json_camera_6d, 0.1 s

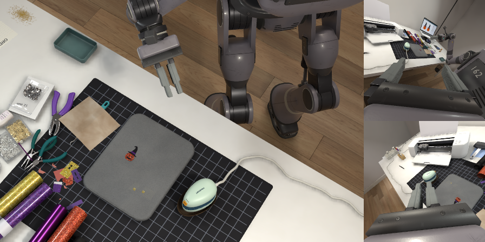R -19 -72 1341, 34 93 11, -93 35 -10, 14. L 525 -166 1361, -95 30 2, -29 -95 14, 94. Camera 1407, 6 -47 -88
{"right": {"position": [-0.019, -0.072, 1.341], "rotation": [0.131, 0.073, -0.989, -0.932, 0.349, -0.098], "gripper": 0.014}, "left": {"position": [0.525, -0.166, 1.361], "rotation": [-0.056, -0.125, -0.991, -0.295, -0.946, 0.136], "gripper": 0.094}}

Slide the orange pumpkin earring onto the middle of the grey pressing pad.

{"right": {"position": [-0.034, -0.057, 1.358], "rotation": [0.088, 0.184, -0.979, -0.974, 0.221, -0.046], "gripper": 0.009}, "left": {"position": [0.526, -0.165, 1.361], "rotation": [-0.056, -0.125, -0.991, -0.295, -0.946, 0.136], "gripper": 0.094}}
